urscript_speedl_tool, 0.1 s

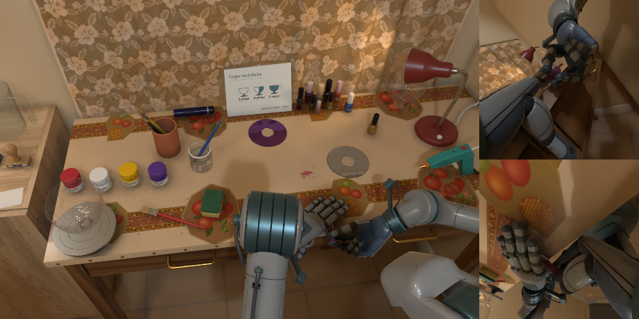R 216 883 497, -99 0 -12, 1 100 -9, 8, tips 15 36 122, 23 59 122, 6 58 123, -8 29 64, -17 31 56. L 201 949 544, 40 85 34, -66 52 -54, 93, tips 15 37 105, 28 -148 80, 4 -150 97, -17 -141 93, -38 -121 81. Camera 1654, -1 76 65, 100 2 0

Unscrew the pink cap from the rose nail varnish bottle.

speedl(in_tool([0.000, 0.000, 0.000, 0.00, 0.00, 0.00]), a=5) # right
rq_move(255) # right
set_thumb([0.000, 0.000, 0.000]) # right
set_index([0.000, 0.000, 0.000]) # right
set_middle([0.000, 0.000, 0.000]) # right
set_ring([0.000, 0.000, 0.000]) # right
set_little([0.000, 0.000, 0.000]) # right
speedl(in_tool([0.000, 0.000, 0.000, 0.00, 0.00, 0.00]), a=5) # left
rq_move(0) # left
set_thumb([0.000, 0.000, 0.000]) # left
set_index([-0.004, -0.008, -0.014]) # left
set_middle([0.000, 0.000, 0.000]) # left
set_ring([0.000, 0.000, 0.000]) # left
set_little([0.000, 0.000, 0.000]) # left
